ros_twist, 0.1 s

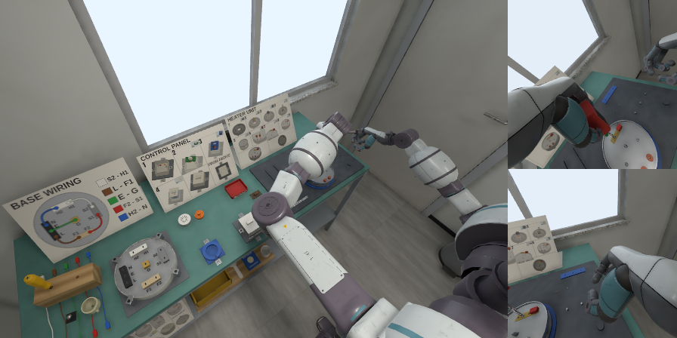R 642 -556 137, 34 54 -77, 85 -53 0, 6, tips 24 40 133, 27 77 135, 9 55 93. L 697 -333 220, 0 -2 -100, -86 51 -1, 36, tips 24 -28 153, 28 -85 155, 6 -83 154. Base. Camera 238 438 1034, 49 -39 -78, -58 -81 3

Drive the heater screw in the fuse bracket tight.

right_twist: {linear: {x: 0.000, y: 0.000, z: 0.000}, angular: {x: 0.00, y: 0.00, z: 0.00}}
right_gripper: {position: 0.006}
right_thumb: {thumb_x: 0.000, thumb_y: 0.000, thumb_z: 0.000}
right_index: {index_x: 0.000, index_y: 0.000, index_z: 0.000}
right_middle: {middle_x: 0.000, middle_y: 0.000, middle_z: 0.000}
left_twist: {linear: {x: 0.000, y: 0.000, z: 0.000}, angular: {x: 0.00, y: 0.00, z: 0.00}}
left_gripper: {position: 0.020}
left_thumb: {thumb_x: 0.000, thumb_y: 0.000, thumb_z: 0.000}
left_index: {index_x: 0.000, index_y: 0.000, index_z: 0.000}
left_middle: {middle_x: 0.000, middle_y: 0.000, middle_z: 0.000}
cmd_vel: {linear: {x: 0.000, y: 0.000}, angular: {z: 0.00}}
